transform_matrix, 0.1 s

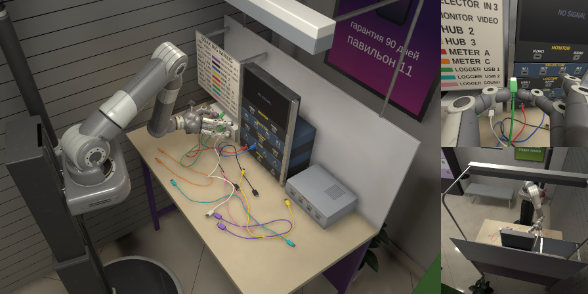R 613 292 230, 99 5 -15, 5 -100 1, 8, tips 0 -18 158, 30 95 176, 0 13 160, -30 96 176. Camera 146 -994 1338, 25 68 -69, 94 -35 0
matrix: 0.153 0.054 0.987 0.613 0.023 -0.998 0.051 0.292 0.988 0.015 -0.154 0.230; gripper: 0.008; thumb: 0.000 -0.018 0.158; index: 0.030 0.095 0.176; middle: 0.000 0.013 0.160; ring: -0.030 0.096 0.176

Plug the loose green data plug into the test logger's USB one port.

matrix: 0.116 -0.025 0.993 0.639 0.009 -1.000 -0.026 0.253 0.993 0.012 -0.116 0.225; gripper: 0.000; thumb: 0.000 -0.012 0.155; index: 0.030 0.094 0.176; middle: 0.000 0.003 0.155; ring: -0.030 0.094 0.177
